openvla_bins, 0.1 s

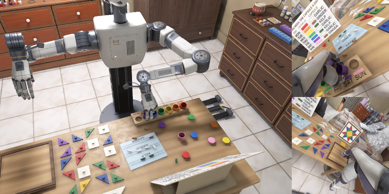R -540 -43 1088, -1 71 71, 27 68 -68, 96, tips 15 -12 123, 21 106 124, 4 106 125, -13 107 122, -28 104 102. L 4 101 1291, -1 71 71, -35 -67 66, 28, tips 12 -25 124, 23 -68 125, 6 -68 125, -10 -43 56, -22 -42 51. Base. Camera 1025, 1 -71 -71

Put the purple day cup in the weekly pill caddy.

128 128 128 128 128 128 255 128 128 128 128 128 128 128 128 128 128 128 128 128 128 128 128 128 128 128 128 128 36 128 128 128 128 128 128 128 128 128 128 128 128 128 128 128 128 128 128
